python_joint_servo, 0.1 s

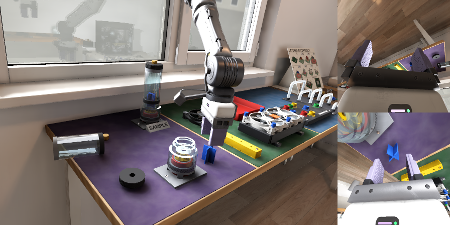R joints -25 -7 -14 77 -15 -55 92, 148 -91 81, 0 0 -100, -96 -28 0, 54. L joints 20 -5 -4 72 -3 -92 6, 522 164 284, 0 0 -100, 0 -100 0, 94. Torso joints 717. Base. Camera 752 -178 360, -93 -6 -36, -10 99 10
right.servo_j([-0.429, -0.129, -0.245, 1.344, -0.264, -0.968, 1.612])
right.gripper.move(0.054)
left.servo_j([0.349, -0.090, -0.075, 1.259, -0.059, -1.614, 0.099])
left.gripper.move(0.094)
torso.move(0.717)
base.move(0.000, 0.000, 0.000)

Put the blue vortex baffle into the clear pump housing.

right.servo_j([-0.392, -0.137, -0.229, 1.247, -0.270, -0.907, 1.635])
